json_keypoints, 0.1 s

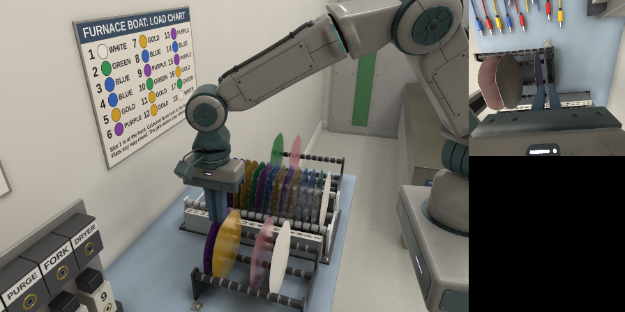R 583 208 164, 0 0 -100, 99 -17 0, 8. Base. Camera 404 749 572, 22 -87 -44, -97 -22 -5
{"arm": {"points": [583.1, 207.8, 283.6, 569.2, 210.6, 163.6, 596.8, 205.9, 163.6]}, "base": [0.0, 0.0, 0.000]}

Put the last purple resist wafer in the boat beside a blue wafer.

{"arm": {"points": [582.8, 207.0, 268.5, 568.5, 209.9, 148.5, 597.1, 205.0, 148.5]}, "base": [0.2, 0.0, 0.000]}
